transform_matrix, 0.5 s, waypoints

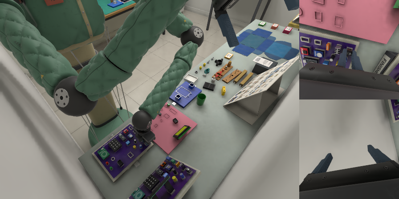R 863 150 1493, 78 -27 -57, -58 4 -81, 110. L 623 7 831, 0 0 -100, 100 9 0, 16. Camera 982 -190 1649, -53 37 -76, 62 78 -6
right matrix: -0.244 -0.582 0.776 0.863 -0.962 0.045 -0.269 0.150 0.122 -0.812 -0.571 1.493; gripper: 0.110
left matrix: -0.094 0.996 -0.004 0.623 0.996 0.094 0.003 0.007 0.003 -0.004 -1.000 0.831; gripper: 0.016

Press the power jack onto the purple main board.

right matrix: -0.243 -0.582 0.776 0.862 -0.962 0.044 -0.269 0.150 0.122 -0.812 -0.571 1.493
left matrix: -0.094 0.996 0.001 0.621 0.996 0.094 0.001 0.010 0.001 0.001 -1.000 0.807; gripper: 0.000
